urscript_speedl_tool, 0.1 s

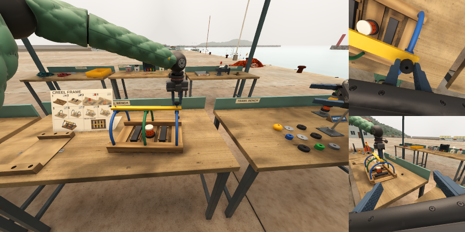R 610 179 481, -81 7 58, 54 -26 80, 110. L 13 277 604, 0 100 0, 99 0 16, 29. Base. Head -4 31. Camera 533, 0 52 85, 100 0 0

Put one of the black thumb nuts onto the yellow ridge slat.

speedl(in_tool([0.000, 0.000, 0.000, 0.00, 0.00, 0.00]), a=5) # right
rq_move(0) # right
speedl(in_tool([0.001, -0.007, 0.036, 0.00, 0.00, 0.00]), a=5) # left
rq_move(255) # left
set_base([0.000, 0.000, 0.00])
set_head([0.00, 0.00])
